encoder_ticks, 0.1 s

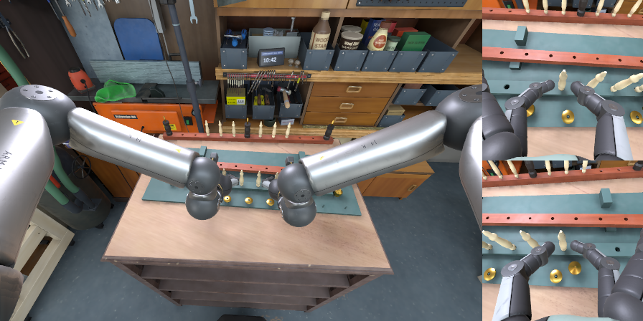R joints 96 21 -122 124 -71 -63 -78, 549 -98 100, 79 4 -62, 5 -100 0, 22, tips 0 -21 145, 23 102 129, 0 19 146, -23 103 129. L joints 93 24 -118 122 -67 -64 -87, 555 87 97, 79 -6 -62, -7 -100 0, 23, tips 0 21 145, 23 -103 129, 0 -19 146, -23 -102 130. Torso joints 881. Base. Head 3 48. Camera 135 4 647, 67 3 -74, 5 -100 0
3146,2289,659,3460,1238,1335,1159,22,0,-21,145,23,102,129,0,19,146,-23,103,129,3108,2317,702,3440,1280,1323,1057,23,0,21,145,23,-103,129,0,-19,146,-23,-102,130,881,0,0,2048,2081,2590

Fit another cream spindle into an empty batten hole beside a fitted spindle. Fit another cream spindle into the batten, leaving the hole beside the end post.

3145,2290,656,3454,1253,1334,1145,22,0,-21,145,23,102,129,0,19,146,-23,103,129,3110,2318,696,3434,1300,1323,1040,23,0,21,145,23,-103,129,0,-19,146,-23,-102,130,881,0,0,2048,2081,2590
